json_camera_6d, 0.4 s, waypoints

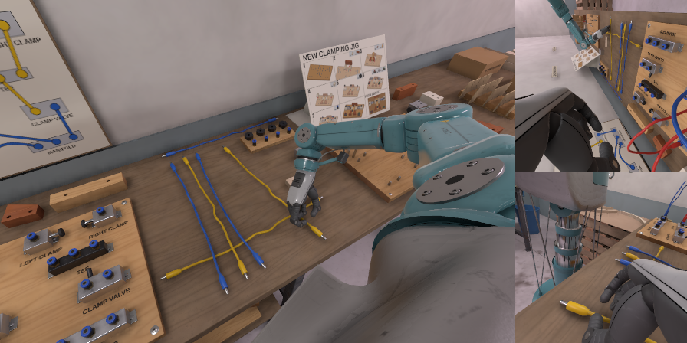R 138 133 655, 33 87 36, -74 48 -47, 10, tips 18 29 106, 18 65 108, 6 44 74. L -555 157 196, -42 -2 91, -84 40 -38, 10, tips 18 -29 107, 18 -65 108, 6 -44 74. Base. Head -45 46. Camera 584, 0 -70 -72
{"right": {"position": [0.138, 0.133, 0.655], "rotation": [0.580, 0.116, -0.807, -0.744, 0.479, -0.466], "gripper": 0.010, "thumb": [0.018, 0.029, 0.106], "index": [0.018, 0.065, 0.108], "middle": [0.006, 0.044, 0.074]}, "left": {"position": [-0.555, 0.157, 0.196], "rotation": [0.355, 0.917, 0.181, -0.835, 0.398, -0.379], "gripper": 0.010, "thumb": [0.018, -0.029, 0.107], "index": [0.018, -0.065, 0.108], "middle": [0.006, -0.044, 0.074]}, "base": [0.000, 0.000, 0.000], "head": [-0.780, 0.800]}

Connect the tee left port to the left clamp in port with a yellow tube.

{"right": {"position": [0.138, 0.148, 0.663], "rotation": [0.609, 0.113, -0.785, -0.718, 0.500, -0.485], "gripper": 0.011, "thumb": [0.018, 0.030, 0.106], "index": [0.017, 0.064, 0.108], "middle": [0.006, 0.044, 0.075]}, "left": {"position": [-0.555, 0.157, 0.196], "rotation": [0.355, 0.917, 0.181, -0.835, 0.398, -0.379], "gripper": 0.010, "thumb": [0.018, -0.029, 0.106], "index": [0.018, -0.064, 0.108], "middle": [0.006, -0.044, 0.074]}, "base": [0.000, 0.000, 0.000], "head": [-0.779, 0.800]}
